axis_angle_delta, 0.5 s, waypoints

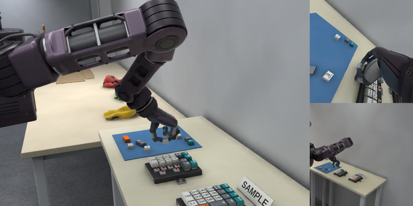R 453 -130 45, 0 0 -100, 93 -36 0, 7, tips 15 25 90, 15 51 92, 5 38 53, -8 35 48, -18 35 43. Base. Camera -20 -859 428, 50 82 -29, 85 -53 -4

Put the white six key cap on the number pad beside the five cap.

position: -4.3 -8.8 -0.5; rotation: -0.02 0.00 1.00 6.1; gripper: 0.0; thumb: 0.0 0.7 -0.3; index: 0.1 -0.6 -0.3; middle: 0.0 0.0 0.0; ring: -0.1 0.1 0.0; little: 0.0 0.0 0.0
